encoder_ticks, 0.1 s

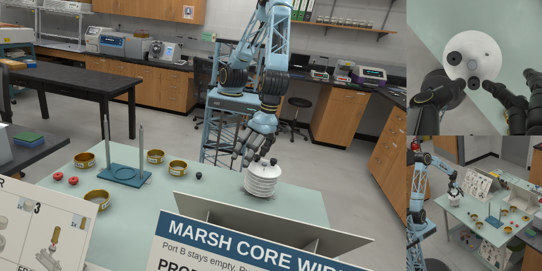R joints -35 30 -20 107 14 45 46, 657 207 173, 0 0 -100, 78 -63 0, 30, tips 0 -28 176, 30 100 173, 0 25 178, -30 100 174. Torso joints 517. Base. Camera 1526 151 619, -89 -17 -43, -24 96 11
1653,2393,1820,3268,2213,2557,2566,30,0,-28,176,30,100,173,0,25,178,-30,100,174,517,0,0,2048

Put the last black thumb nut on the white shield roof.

1660,2359,1816,3275,2196,2567,2541,37,0,-32,176,30,117,163,0,30,178,-30,120,161,517,0,0,2048
